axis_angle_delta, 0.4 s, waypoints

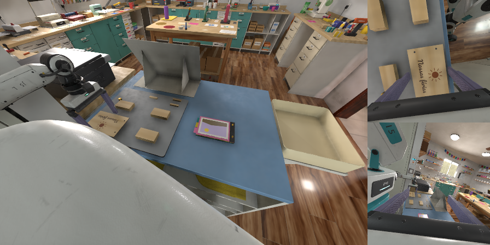R 425 -227 450, 2 100 -7, 99 0 16, 128. L 243 553 42, 3 -9 -100, -96 -27 0, 126. Base. Head 34 50. Camera 134 43 471, 54 36 -76, 55 -83 0

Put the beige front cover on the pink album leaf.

right position: 0.0 0.0 0.0
left position: 0.0 0.0 0.1; rotation: -0.01 0.01 1.00 0.5; gripper: 10.8
base: 0.0 0.0 0.0
head: 0.0 -0.1
